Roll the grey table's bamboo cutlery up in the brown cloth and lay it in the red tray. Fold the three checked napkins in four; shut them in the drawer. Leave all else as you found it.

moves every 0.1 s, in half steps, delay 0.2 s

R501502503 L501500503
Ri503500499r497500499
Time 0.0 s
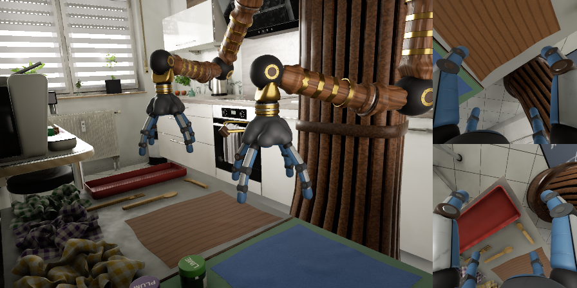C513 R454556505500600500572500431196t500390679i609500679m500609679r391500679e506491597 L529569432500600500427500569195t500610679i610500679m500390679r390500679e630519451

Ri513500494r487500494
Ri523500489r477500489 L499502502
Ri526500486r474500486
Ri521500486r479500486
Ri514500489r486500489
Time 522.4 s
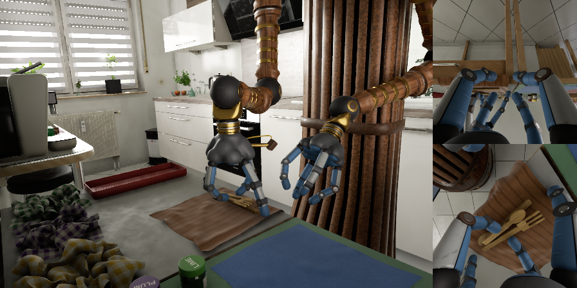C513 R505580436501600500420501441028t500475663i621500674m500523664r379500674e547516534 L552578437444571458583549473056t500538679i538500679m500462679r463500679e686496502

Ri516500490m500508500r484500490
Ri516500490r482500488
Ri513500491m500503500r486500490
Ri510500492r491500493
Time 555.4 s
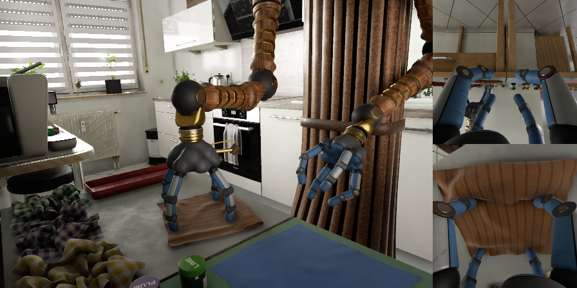C513 R482581426500600500446500416165t500408678i594499679m501592679r408500679e539509515 L562576432435558451575558468070t500544679i545500679m500455679r455500679e691487512

R493508515502530500500
R495508513502532498500i497502501
R498508510500532498500m500500501r501498500
R501508506502532500500r501498501
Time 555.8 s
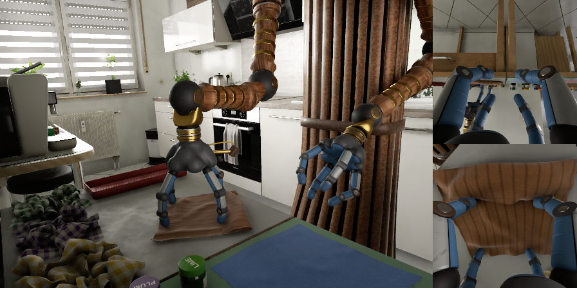C513 R480581428500600500426500432165t500408678i592500679m499592679r407501679e540509516 L562576432435558451575558468070t500544679i545500679m500455679r455500679e691487512

R501508506502534500500
R499508506502534500500
R501508504502534498500i499502501m500498500
R501508504500534498500
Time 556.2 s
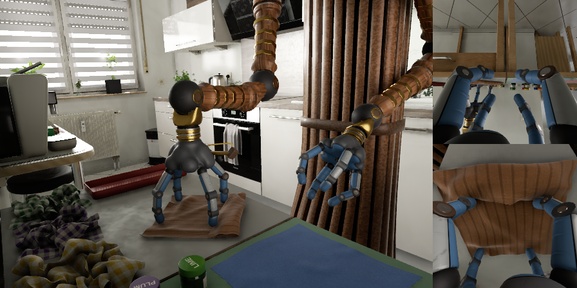C513 R480581428500600499414500449166t500408678i591500679m500593679r407500679e540509516 L562576432435558451575558468070t500544679i545500679m500455679r455500679e691487512

R501506506500536500500
R501506506502536500500i499501500r502498500
R501506504502536498500i499501500
R501506504500536498500m500501500
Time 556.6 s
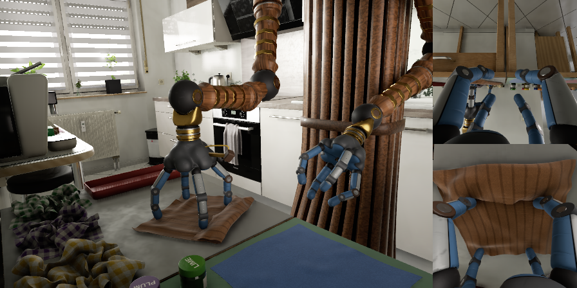C513 R480581428500600499403500476164t500408678i592500679m500592679r407500679e541509515 L562576432435558451575558468070t500544679i545500679m500455679r455500679e691487512

R501508506500534500500
R501508506502534500500i500501500m499500500r501500500
R501508506500536498500r501499500
R501508506500536498500i500501499
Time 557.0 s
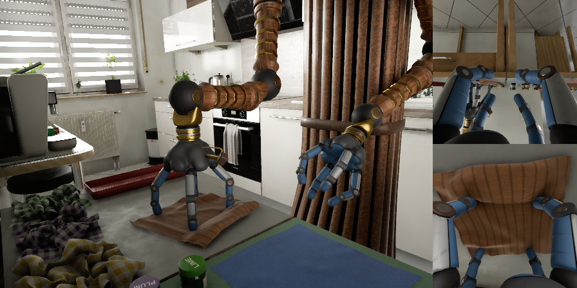C513 R480581428500600499400500498165t500408678i592500679m501592679r408500679e542509515 L562576432435558451575558468070t500544679i545500679m500455679r455500679e691487512

R503508505500536498500r500499500
R501506504500536500500
R501506506500536500500m498499500
R501506504500536498500
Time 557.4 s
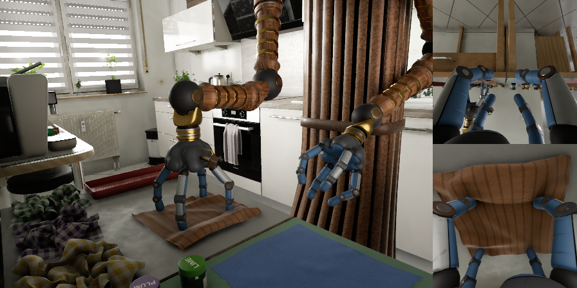C513 R480581428500600500403500524166t500408678i592500678m501593679r408500679e543509514 L562576432435558451575558468070t500544679i545500679m500455679r455500679e691487512

R501508504500534498500i500501501
R501506504498534498500i500501501
R501506506498536498500
R501506506500536498500
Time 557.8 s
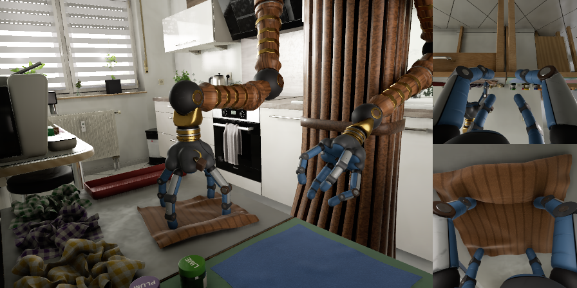C513 R480581428500600500412500548165t500408678i593500678m500592679r408500678e544508513 L562576432435558451575558468070t500544679i545500679m500455679r455500679e691487512

R501508504500534500500m498499501
R501506504500532500500
R501506504500534498500i499500501r501498501
R501508504498534498500m499499500
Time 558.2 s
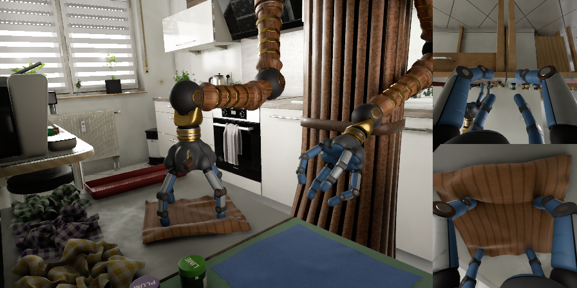C513 R480581428499600500428499569165t500408678i592500679m500592679r407501678e545508513 L562576432435558451575558468070t500544679i545500679m500455679r455500679e691487512

R501508504498532498500
R501508506500532498500
R503506507500532498500
R503506507500532498500i499501500
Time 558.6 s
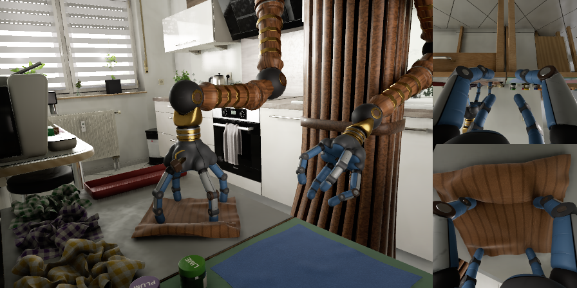C513 R480581428499600500446500584164t500408678i592499679m500592679r407500679e546508512 L562576432435558451575558468070t500544679i545500679m500455679r455500679e691487512

R503506507500530500500
R505506507500530500500
R505506507498530498500i500502499
R506506509498528500500m500501500
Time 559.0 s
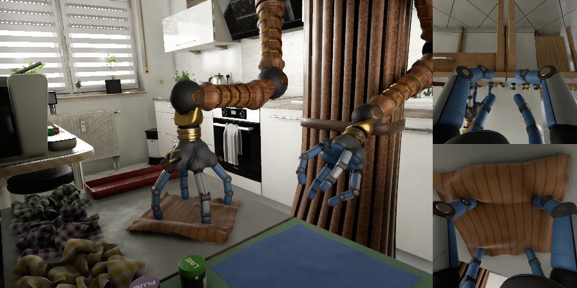C513 R480581428499600500467500594164t500408678i592499679m499591679r408501679e547508511 L562576432435558451575558468070t500544679i545500679m500455679r455500679e691487512

R508506510500528500500
R508508510500526500500
R509506508498526500500i500499500
R510506510498524500500
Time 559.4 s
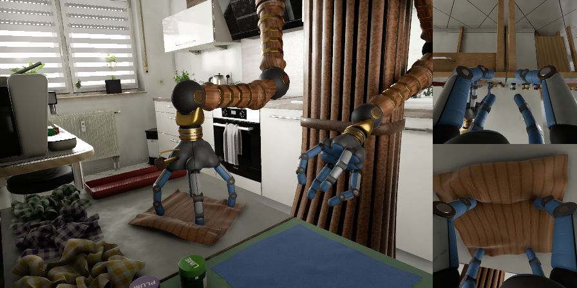C513 R482581429500600501489499599165t500408678i592501678m500592679r408501679e549508511 L562576432435558451575558468070t500544679i545500679m500455679r455500679e691487512

R512508511500524502500i500499501
R512508513498524502500
R512508513498522500500r499499500
R510508510500516500500
